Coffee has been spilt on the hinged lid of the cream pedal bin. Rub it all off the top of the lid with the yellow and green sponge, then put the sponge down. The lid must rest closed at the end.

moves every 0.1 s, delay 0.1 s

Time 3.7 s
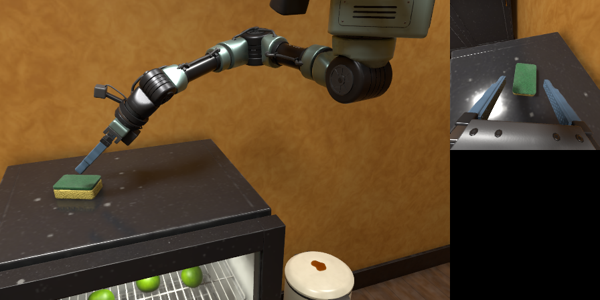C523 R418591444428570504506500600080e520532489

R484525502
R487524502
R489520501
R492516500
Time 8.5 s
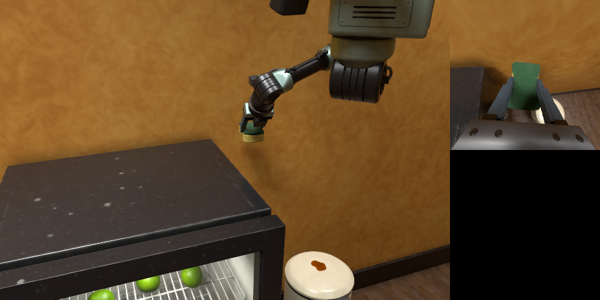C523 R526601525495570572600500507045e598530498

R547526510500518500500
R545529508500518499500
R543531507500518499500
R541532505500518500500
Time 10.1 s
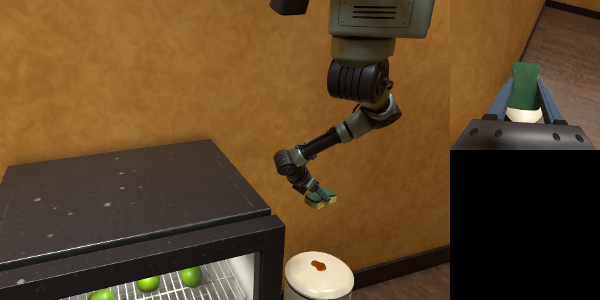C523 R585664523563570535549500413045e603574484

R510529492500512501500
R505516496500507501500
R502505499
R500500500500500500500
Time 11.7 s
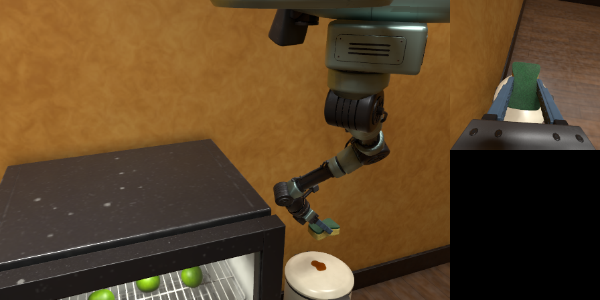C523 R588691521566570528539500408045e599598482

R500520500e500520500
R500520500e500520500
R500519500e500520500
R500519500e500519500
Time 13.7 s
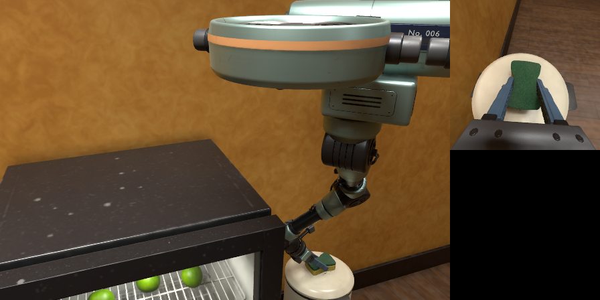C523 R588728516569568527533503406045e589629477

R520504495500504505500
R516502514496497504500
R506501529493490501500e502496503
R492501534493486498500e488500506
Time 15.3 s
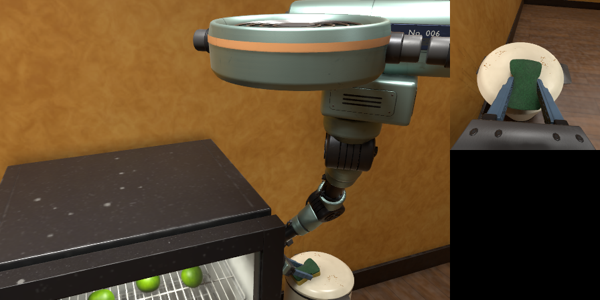C523 R572730511575559531535504407046e571636473

hold
R512503485502507504500
R525503473505513507500
R535504472505515509500
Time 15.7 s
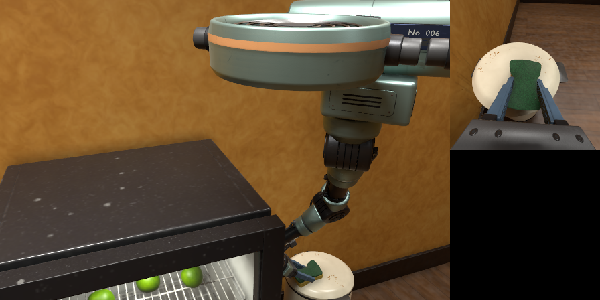C523 R577730505575561527526510404046e578636471

R542505479504514511500
R548505491500511511500
R551504504497506511500
R547503520494500509500
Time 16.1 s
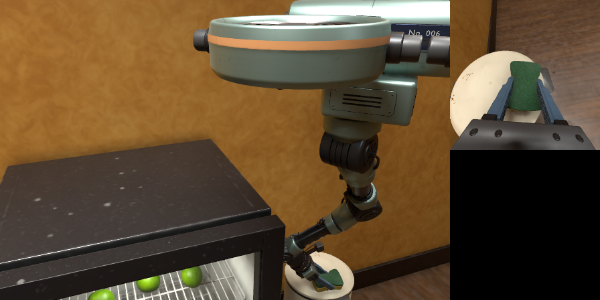C523 R595731501567572519511516402046e600630468

R539503533492494506500e524487495
R525500542492488504500e510494497
R513499546492484502500e499493509
R501500546493483500500
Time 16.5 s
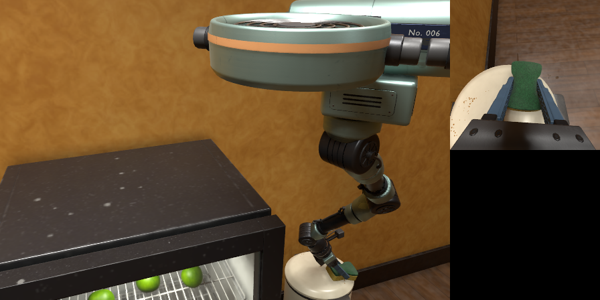C523 R607731518559578519525505403045e605626469

R491500543494482499500
R482501540495482499500
R475502536495482498500
R466502531495482496500
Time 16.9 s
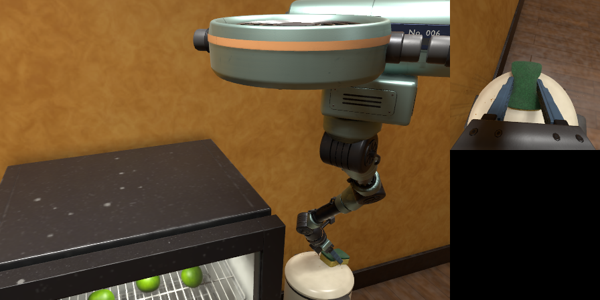C523 R601731535556578527549495413046e596624478

R458503526496483495500
R452503514497486493500
R448503501500490492500
R452502485503497492500
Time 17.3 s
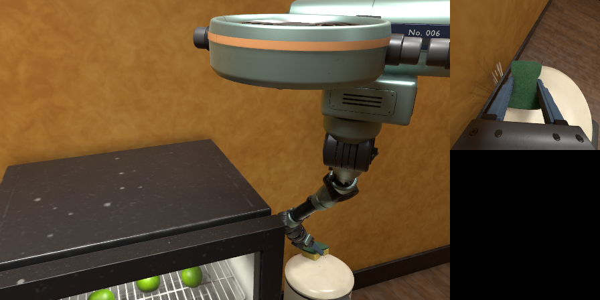C523 R583731542558573536565485425046e578627483

R459501470506503493500
R470501460509509495500
R482500455510513497500
R493501454510515499500e493509489
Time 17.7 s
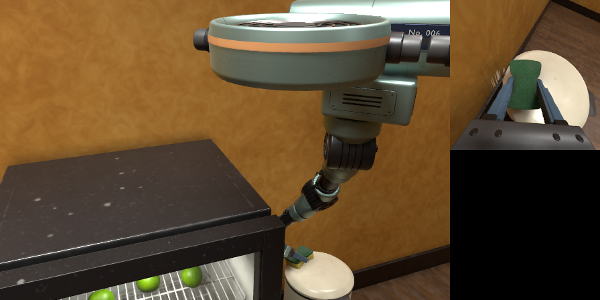C523 R570730527569562537554489417045e566633478

R501501456510516501500
R510499461510516503500
R517496466509516505500
R521490467507515506500
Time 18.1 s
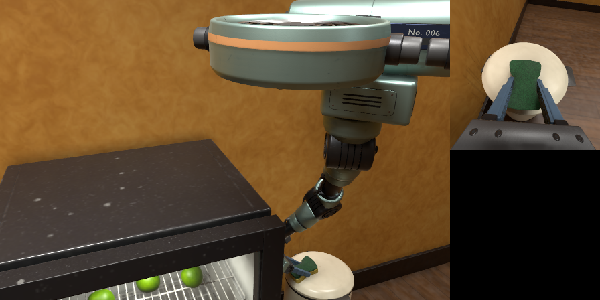C523 R573729510575560530534505406045e573635474

R522483465505513506500
R515478460500508506500
R505477456494502505500e536487500
R499479457492498503500e524488502
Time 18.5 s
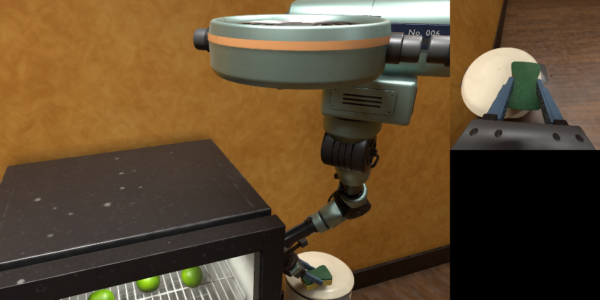C523 R579721493571567522523507403045e592631472

R497482463492497502500
R498489478494498501500
hold
hold
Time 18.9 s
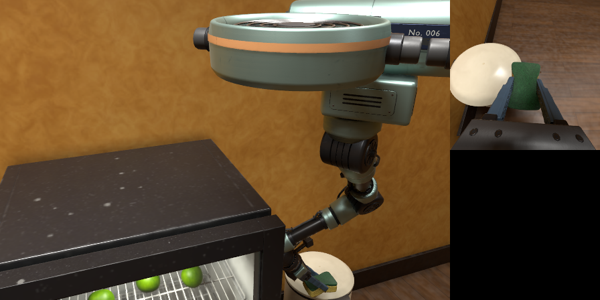C523 R578716483569570519526500403045e596629472

R500500500
hold
R500496500e500496500
R500489500e500489500
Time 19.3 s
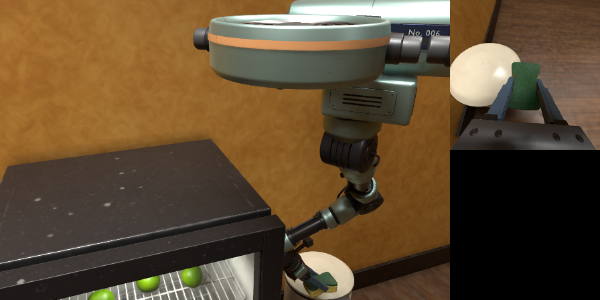C523 R578715483569570518526500403045e596629472

R500482500e500482500
R500477500e501478500
R500475501e502477501
R500476501e502478501
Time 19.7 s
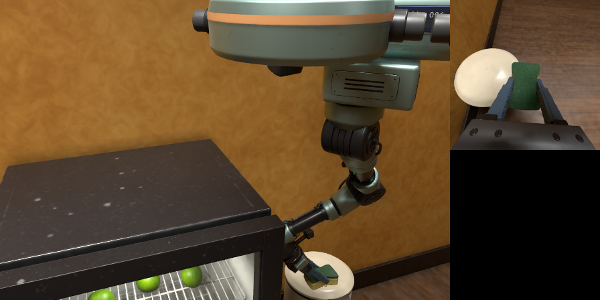C523 R578705483569570518526500403045e597619473

R500479500e501480500
R500482500e500481500
R500482500e500481500
R500481499e500481500
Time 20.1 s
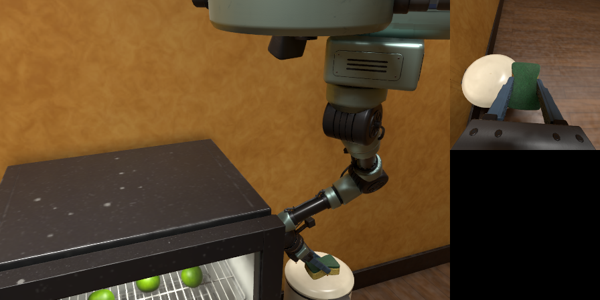C523 R578696483569570518526500403045e597611473

R500482499e500481500
R500483500e499482499
R500487500e497483498
R500494500e498490499
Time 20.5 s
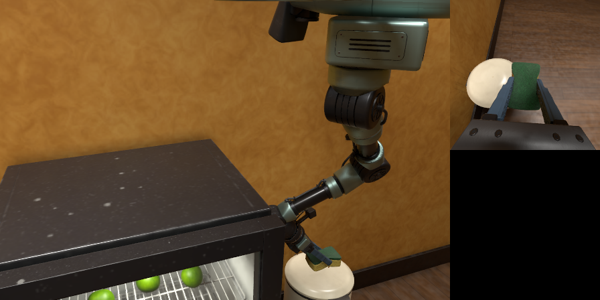C523 R578689483569570518526500403045e596602472

hold
hold
hold
hold
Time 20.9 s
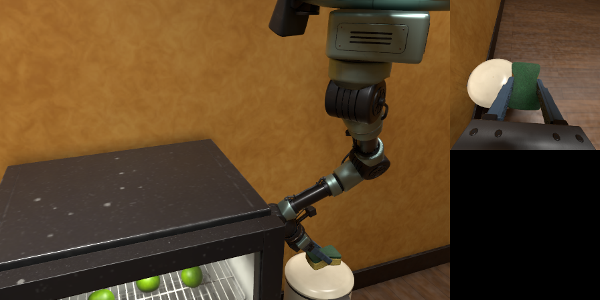C523 R578689483569570518526500403045e596602472

R498489514500495500500
R496478528500489500500
R493471536500484500500
R491466540500482500500
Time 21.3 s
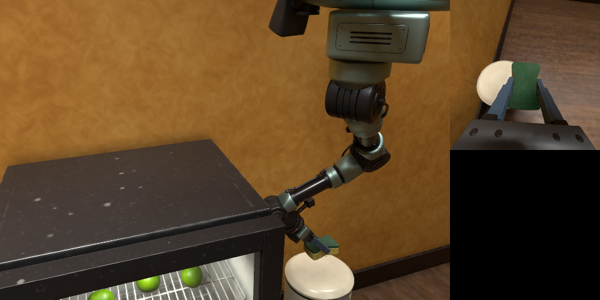C523 R576681493566570529540500408045e598595478

R488462540500482500500
R485460537500482500500
R482459533500482500500
R480458530500482500500
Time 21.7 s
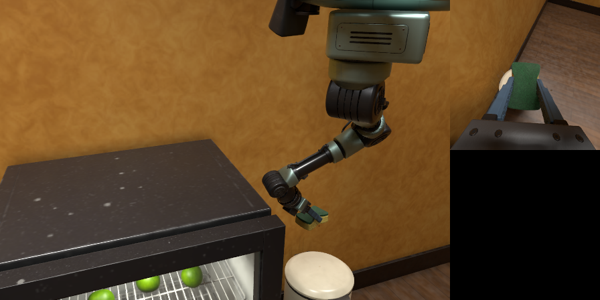C523 R570663510555570546564500423045e600581488

R478457527500482500500
R475457524500483500500
R472456520501484500500e498471511
R471456516501484499500e497474509
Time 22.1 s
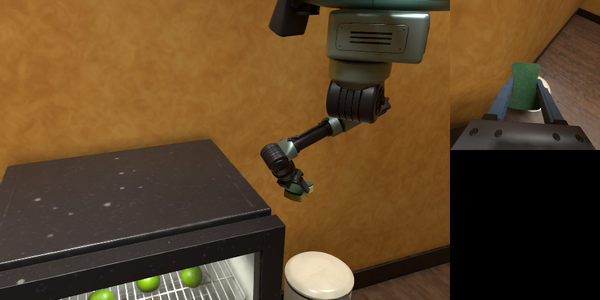C523 R559643520541570559582500443045e600566495

R470456513500485499500e495473509
R467457510500485500500e492472509
R465458506500485500500
R464459503500486500500
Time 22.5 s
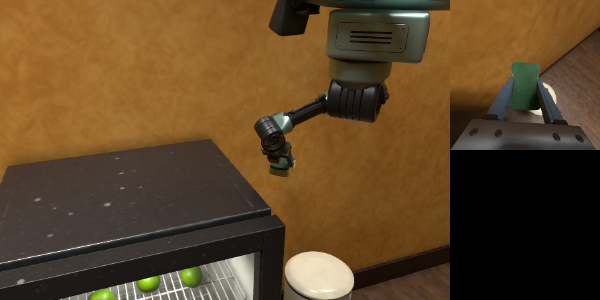C523 R544624525526570566593500464045e597554499

R463460500500486500500
R462461497500486500500
R460462494501487500500e477464508
R458464492501487500500e474465507
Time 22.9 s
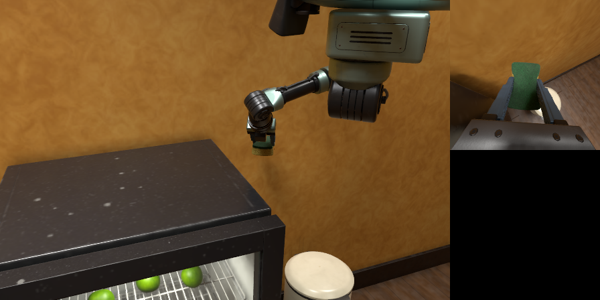C523 R527606524512570571599500484045e589542502

R457467489500487500500e472469503
R457470486500487500500e472470501
R455472483500486501500e473478500
R454475481500486501500e472486500
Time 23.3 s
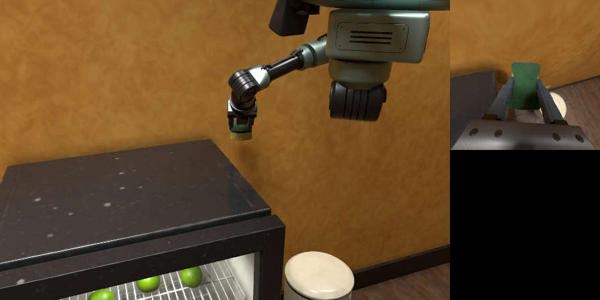C523 R507592518496570572600500505045e576530503

R453479479500486500500
R452483476500485500500
R452490473500484500500
R452496471500484500500
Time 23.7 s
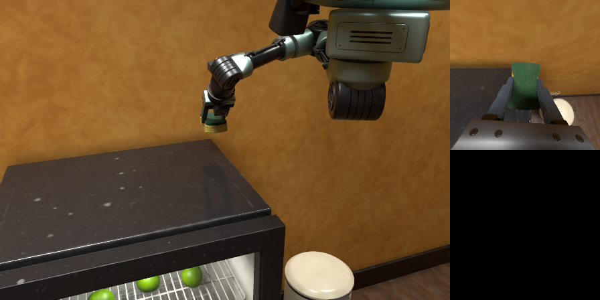C523 R486585507480570569596499528045e561527503

R453505469500483500500
R456513469500483501500
R460520470500483501500
R465526472500483500500
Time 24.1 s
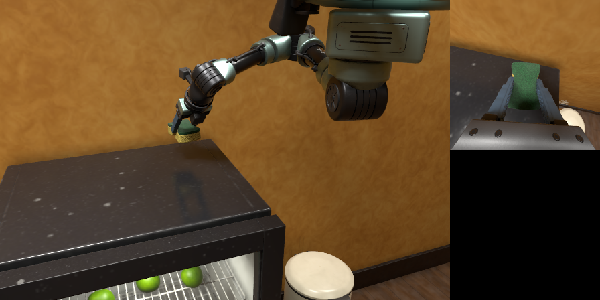C523 R466590493463570562586500551045e546531501

R474526478500486500500
R482523484499489501500
R491518491499494501500
R498514497
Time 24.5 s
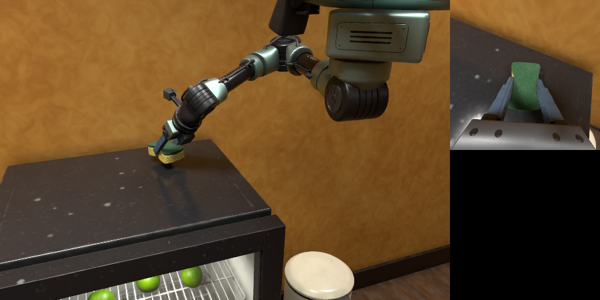C523 R457600486454570555576500565045e541537500

R500511500
R500508500
hold
R500501500
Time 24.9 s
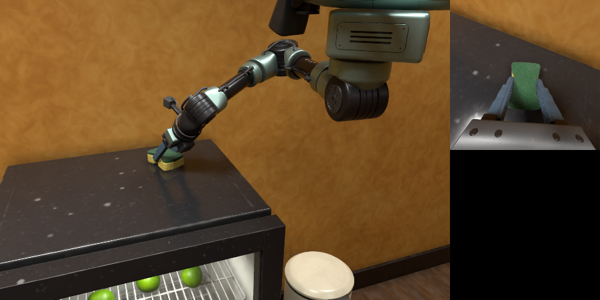C523 R457604486454570555576500565045e540539501

hold
hold
R500500500500500500535
hold
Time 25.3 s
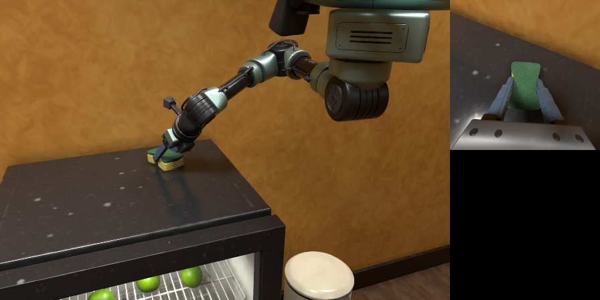C523 R457604486454570555576500565052e540539501

hold
hold
hold
hold
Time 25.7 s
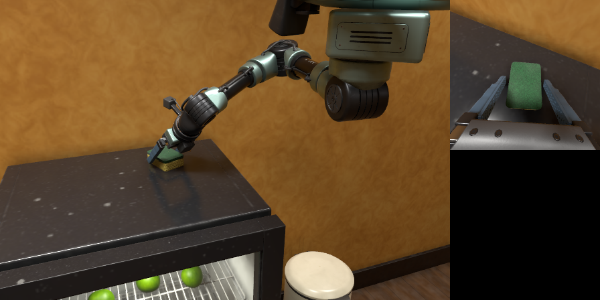C523 R457604486454570555576500565080e540539501

R503493497
R507481493
R512470487
R518463479
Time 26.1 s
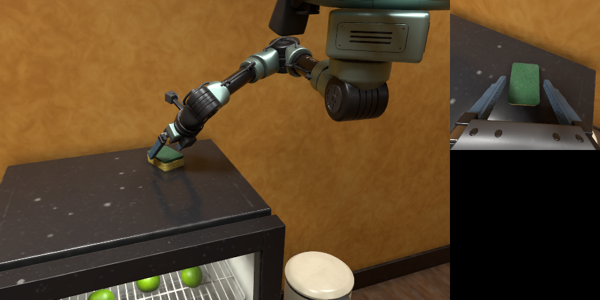C523 R460596483453570554576500565080e541535500

R521461475
R522463474
R517473480500500499500
R508488491
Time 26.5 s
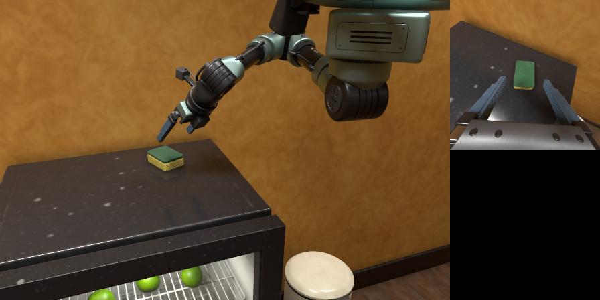C523 R469581472453570554576500565080e542527499

hold
hold
hold
R500500500
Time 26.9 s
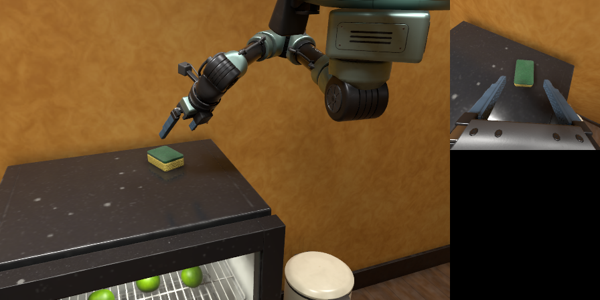C523 R469580472454570554576500565080e542527499

hold
hold
hold
hold
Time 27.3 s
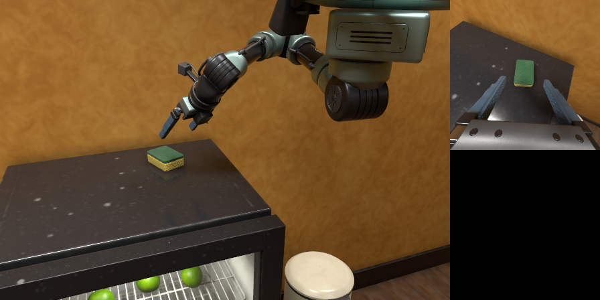C523 R469580472454570554576500565080e542527499

hold
hold
hold
hold
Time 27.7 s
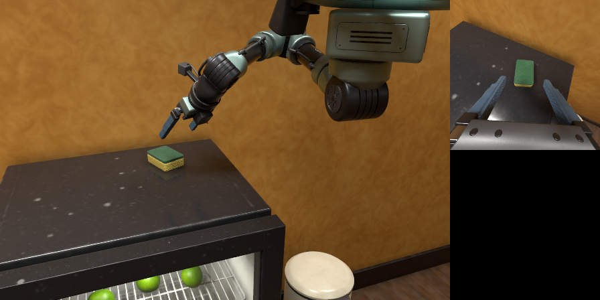C523 R469580472454570554576500565080e542527499

hold
hold
hold
hold
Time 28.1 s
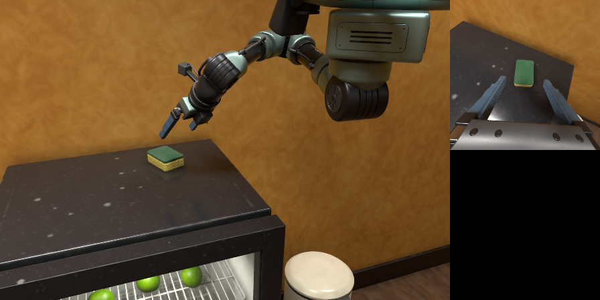C523 R469580472454570554576500565080e542527499

done
